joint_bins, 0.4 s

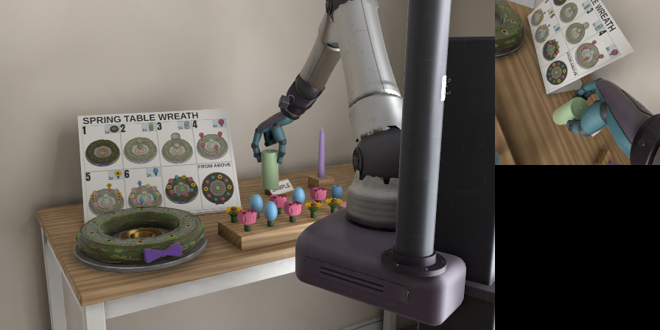R joints 42 40 1 82 43 43 -81, 565 -307 943, 0 0 -100, 98 20 0, 40, tips 14 16 124, 25 72 125, 6 72 125, -10 41 58, -21 40 53. Torso joints 648. Base. Camera -348 844 1273, 64 -74 -23, -76 -65 -1

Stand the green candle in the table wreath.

111 115 140 146 125 129 118 68 128 128 128 128 128 129 128 128 128 127 129 127 128 129 127 128 128 128 128
